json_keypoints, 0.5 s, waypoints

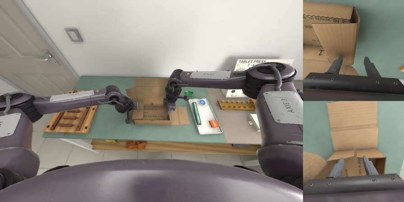R 494 -119 80, 2 0 -100, -100 1 -2, 51. L 503 131 99, 51 -3 -86, 2 100 -3, 58. Base. Head 0 54. Camera 124 2 693, 58 0 -81, 0 -100 0
{"right": {"points": [490.9, -119.1, 200.3, 529.0, -119.2, 81.2, 458.4, -118.4, 79.6]}, "left": {"points": [442.1, 134.8, 202.7, 504.0, 169.3, 98.4, 502.3, 91.8, 100.6]}, "base": [0.0, 0.0, 0.000], "head": [0.000, 0.948]}

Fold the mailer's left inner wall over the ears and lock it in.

{"right": {"points": [491.0, -121.6, 185.8, 528.3, -121.6, 66.1, 455.1, -121.0, 65.6]}, "left": {"points": [443.7, 128.4, 202.6, 505.8, 174.1, 99.8, 505.3, 82.0, 99.7]}, "base": [0.0, 0.1, 0.000]}
